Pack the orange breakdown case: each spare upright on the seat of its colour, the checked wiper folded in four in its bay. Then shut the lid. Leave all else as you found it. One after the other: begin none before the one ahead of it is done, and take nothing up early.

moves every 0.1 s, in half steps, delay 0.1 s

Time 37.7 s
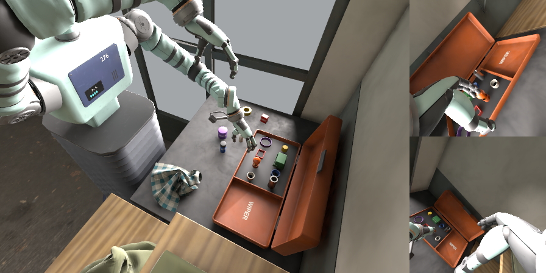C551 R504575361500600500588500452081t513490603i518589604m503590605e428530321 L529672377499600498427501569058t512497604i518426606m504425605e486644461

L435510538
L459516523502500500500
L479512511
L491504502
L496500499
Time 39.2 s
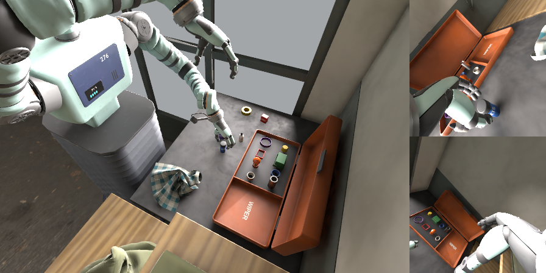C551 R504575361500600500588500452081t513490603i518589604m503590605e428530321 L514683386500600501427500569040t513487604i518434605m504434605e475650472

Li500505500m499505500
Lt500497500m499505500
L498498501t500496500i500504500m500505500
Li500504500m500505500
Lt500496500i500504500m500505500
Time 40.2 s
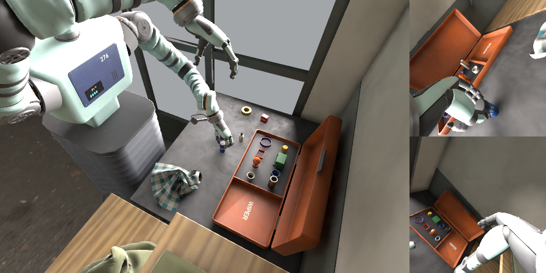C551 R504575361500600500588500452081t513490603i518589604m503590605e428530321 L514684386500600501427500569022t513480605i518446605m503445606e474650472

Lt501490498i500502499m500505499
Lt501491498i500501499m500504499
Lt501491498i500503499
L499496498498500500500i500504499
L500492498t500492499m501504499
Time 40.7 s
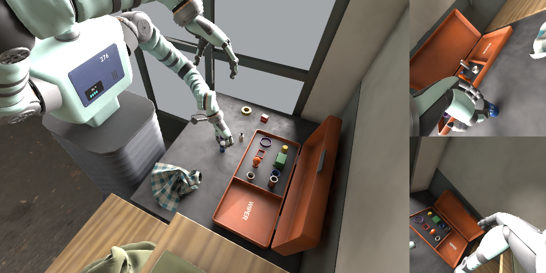C551 R504575361500600500588500452081t513490603i518589604m503590605e428530321 L514684386500600501427500569020t513478604i518445605m503446605e474650472

L500468498
L500440498
L511420490
L528412480
L552436463t500491498m500505498
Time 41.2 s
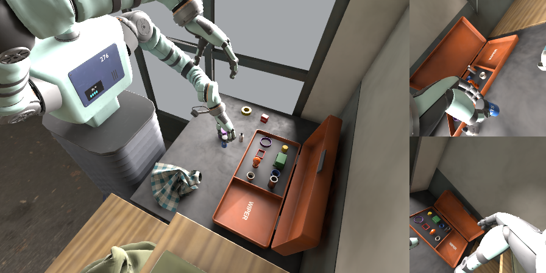C551 R504575361500600500588500452081t513490603i518589604m503590605e428530321 L516670385500600500427500569020t513478605i518445605m504446606e479648470

L576468449
L588486443i499505499
L590492442t500490497
L590496442498500500500t500489497i500506498m500505498
L590496442
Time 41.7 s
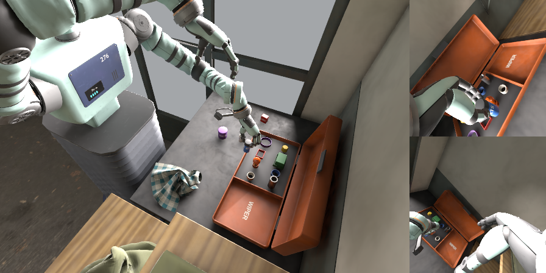C551 R504575361500600500588500452081t513490603i518589604m503590605e428530321 L538664371499600500427499569020t513478604i517445605m504446606e492639454

L590498442
L586504443
L573524452
L554544464
L529550480
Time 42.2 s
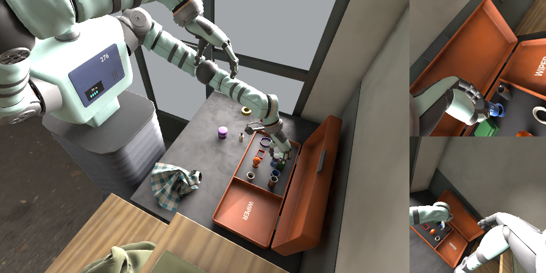C551 R504575361500600500588500452081t513490603i518589604m503590605e428530321 L561668356498600500427499569019t513478604i518446605m503446605e499626432

L510542494
L500524500
hold
L495500503
hold
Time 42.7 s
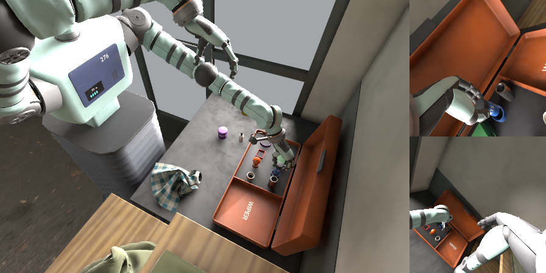C551 R504575361500600500588500452081t513490603i518589604m503590605e428530321 L564676354500600499427500569019t513478604i518446605m503446605e498624424

hold
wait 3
L497494503
hold
hold
hold
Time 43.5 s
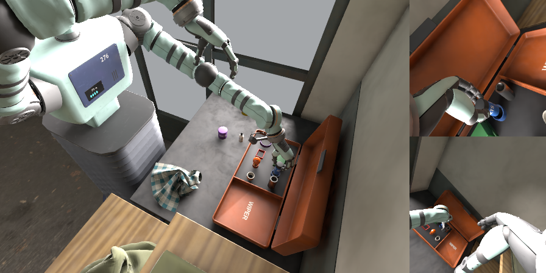C551 R504575361500600500588500452081t513490603i518589604m503590605e428530321 L564676354500600499427500569019t513478604i518446605m503446605e498624425

L496498501502500499500
L496502499505500497500
L496506499505500497500
L496506499505500497500
L496506499505500497500
L496508501
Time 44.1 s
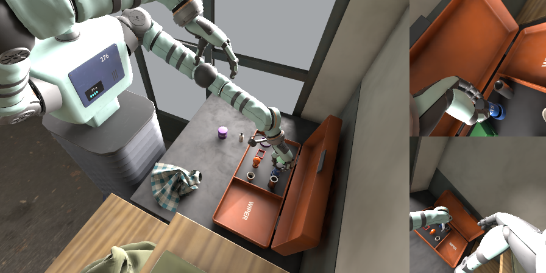C551 R504575361500600500588500452081t513490603i518589604m503590605e428530321 L564678354502600503427499569019t513478604i518446605m503446605e497624423

L496508501
L495508503
L495506503
L498506501
L498506501
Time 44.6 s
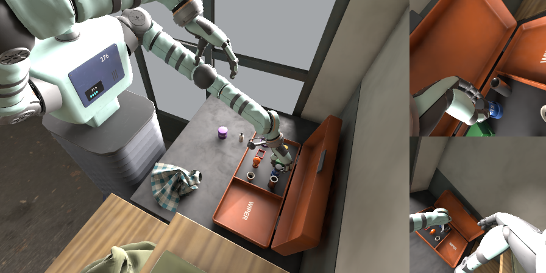C551 R504575361500600500588500452081t513490603i518589604m503590605e428530321 L564681354502600504427499569019t513478604i518446605m503446605e497624422

L496506501
L496506501
hold
L498496501
hold
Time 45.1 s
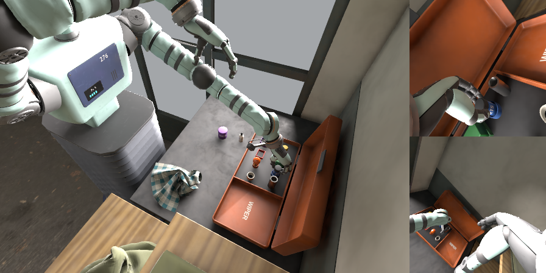C551 R504575361500600500588500452081t513490603i518589604m503590605e428530321 L564683354503600504427499569019t513478604i518446604m503447605e496623420

hold
hold
hold
hold
Lt500492498i499503499
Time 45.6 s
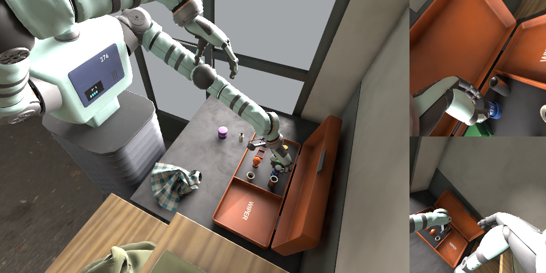C551 R504575361500600500588500452081t513490603i518589604m503590605e428530321 L564682354502600504427499569019t513478604i518446605m503447605e496624421

L497496503t500498500i500501500m500501500
L497494503t500501500i500499500m500499500
L496492501t500501500i500499500m500498500
L496492501t500502500i500498500m500498500
L495488503500498500500t500502500i500497500m500497500
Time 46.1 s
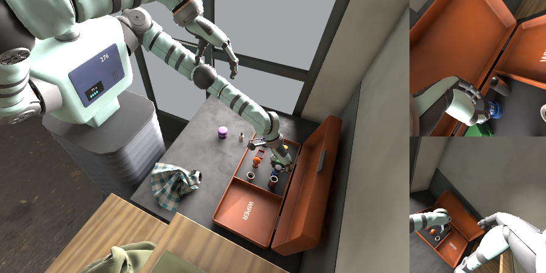C551 R504575361500600500588500452081t513490603i518589604m503590605e428530321 L564682354502600504427499569023t513480605i518445605m503445605e496624421

L494468509500494500500t500506500i500493500m500492500
L493448519500488500500t500510500i500488501m500487500
L489450545498478500500t500514500i500484501m500484500
L485466570498468500500t500515500i500484500m500484500
L482482584500464500500t500510500
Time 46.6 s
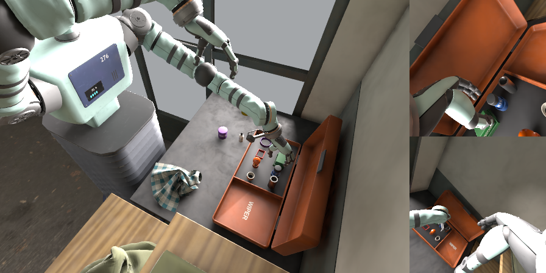C551 R504575361500600500588500452081t513490603i518589604m503590605e428530321 L563673361502600504419500558051t513492605i518429606m503429606e497628430

L480494590500464502500
L480498590500466502500
L482498588500466500500
L482498588500464500500
L481498588500464502500
